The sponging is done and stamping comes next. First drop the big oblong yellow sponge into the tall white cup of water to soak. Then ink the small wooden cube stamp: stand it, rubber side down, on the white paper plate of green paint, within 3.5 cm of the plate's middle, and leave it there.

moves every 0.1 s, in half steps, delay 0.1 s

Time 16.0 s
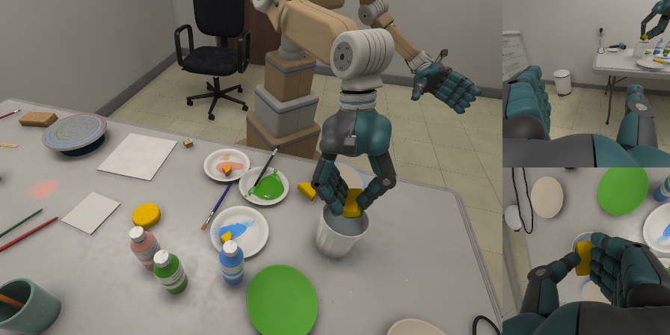C546 R553601326511592462412527538019t500474681i543519684m514519684r486519684l457519684e518530430 L684622460486509401401499513156t500597680i543407683m514407683r486407683l457407683e643578581

hold
R494496508497500500500
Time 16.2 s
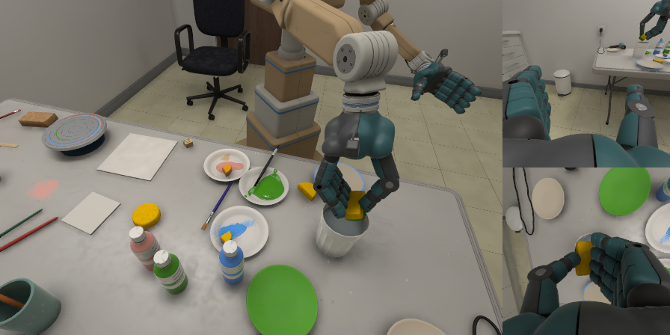C546 R553601326512592463412527539019t500474681i543519684m514519684r486519684l457519684e519529430 L684622460486509401401499514156t500597680i543407683m514407683r486407683l457407683e643578581

hold
hold
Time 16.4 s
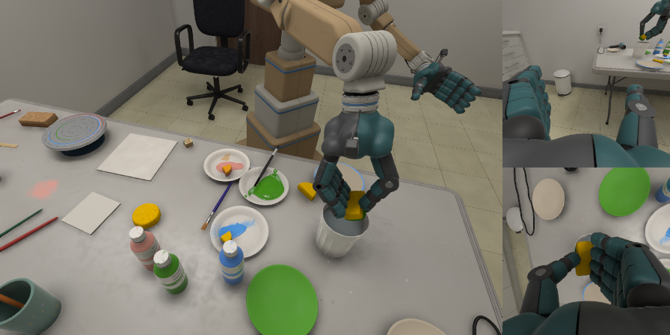C546 R553601326511592462412527538019t500474681i543519684m514519684r486519684l457519684e518530430 L684622460486509401401499514156t500597680i543407683m514407683r486407683l457407683e643578581

hold
hold
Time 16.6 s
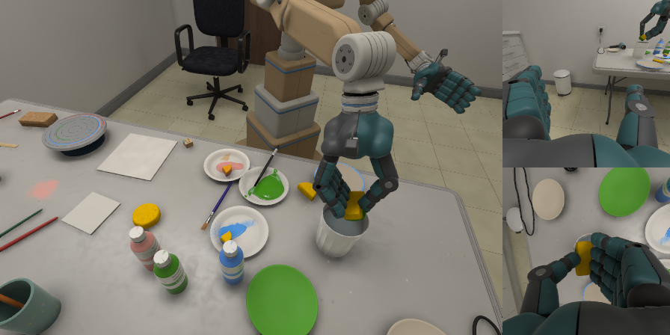C546 R553602326511592462412527538019t500474681i543519684m514519684r486519684l457519684e518531430 L684622460486509401401499514156t500597680i543407683m514407683r486407683l457407683e643578581

R496500510t500501500i500501500m500501500r500501500l500501500
R494506514501502499500t500497500i500506500m500506500r500506500l500506500
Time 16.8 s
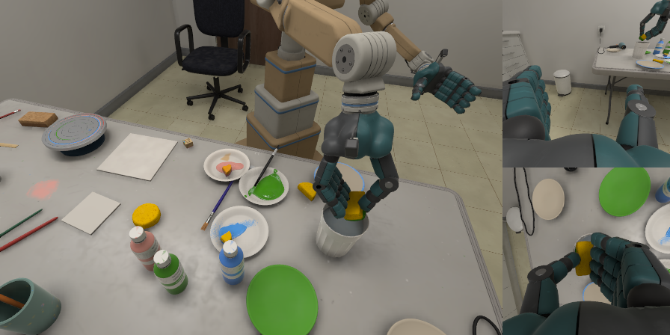C546 R553602326511592462412527538019t500474681i543519684m514519684r486519684l457519684e518531430 L684622460486509401401499514156t500597680i543407683m514407683r486407683l457407683e643578581

R494506511t500491500i500512500m500512500r500512500l500512500
Rt500489500i500514500m500514500r500514500l500514500
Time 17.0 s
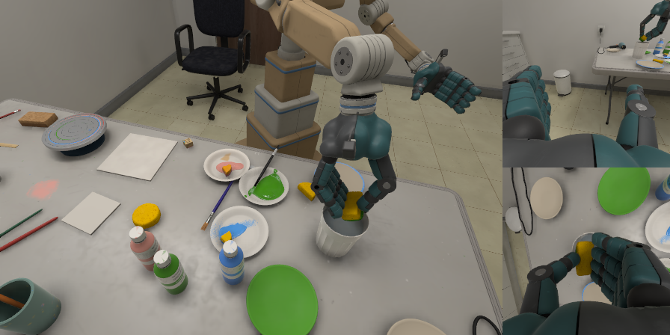C546 R552603327511592462412527539027t500472681i543524684m514524684r486524684l457524684e518531430 L684622460486509401401499514156t500597680i543407683m514407683r486407683l457407683e643578581

R497494508t500490500r500511500
Rr500506500
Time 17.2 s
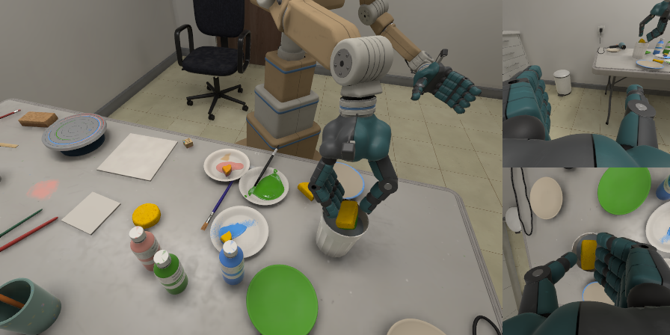C546 R553603327511592462412527539041t500466681i543533684m514533684r486533684l457533684e518531430 L684622460486509401401499514156t500597680i543407683m514407683r486407683l457407683e643578581

Rr500502500
Rt500499500
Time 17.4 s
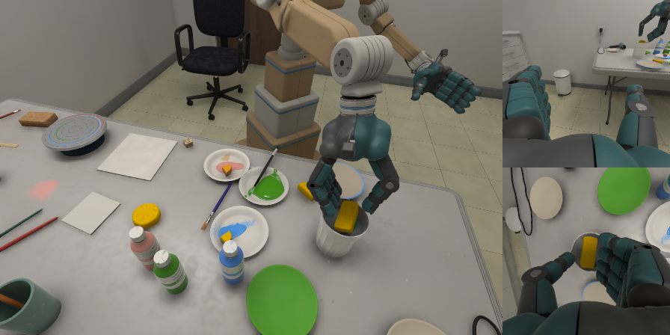C546 R552603327511592462412527539046t500463681i543534684m514534684r486534684l457534684e518531430 L684622460486509401401499514156t500597680i543407683m514407683r486407683l457407683e643578581

hold
hold
